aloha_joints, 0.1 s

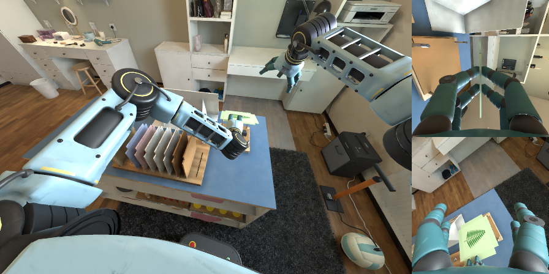R joints 104 12 -93 49 -102 67 -24, 733 -100 1156, 62 4 -79, -33 -89 -30, 112, tips 19 -66 131, 19 66 131, -19 66 131, -19 -66 131. L joints 99 10 -125 98 -156 77 122, 606 34 988, 92 9 -39, 38 3 92, 0, tips 19 6 130, 19 -6 130, -19 -6 131, -19 6 130. Torso joints 723. Base. Head 17 50. Camera 130 22 1425, 62 19 -76, 29 -96 0
[1.725, 0.179, -2.183, 1.713, -2.731, 1.346, 2.123, 0.00, 0.019, 0.006, 0.130, 0.019, -0.006, 0.130, -0.019, -0.006, 0.131, -0.019, 0.006, 0.130, 1.812, 0.213, -1.629, 0.854, -1.772, 1.164, -0.421, 1.00, 0.019, -0.066, 0.131, 0.019, 0.066, 0.131, -0.019, 0.066, 0.131, -0.019, -0.066, 0.131, 0.723, 0.000, 0.000, 0.000, 0.295, 0.866]

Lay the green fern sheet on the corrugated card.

[1.666, 0.150, -2.217, 1.658, -2.781, 1.334, 2.168, 0.00, 0.019, -0.023, 0.110, 0.019, 0.034, 0.095, -0.019, 0.036, 0.093, -0.019, -0.034, 0.095, 1.814, 0.213, -1.628, 0.854, -1.771, 1.167, -0.421, 1.00, 0.019, -0.066, 0.131, 0.019, 0.066, 0.131, -0.019, 0.066, 0.131, -0.019, -0.066, 0.131, 0.722, 0.000, 0.000, 0.000, 0.295, 0.866]
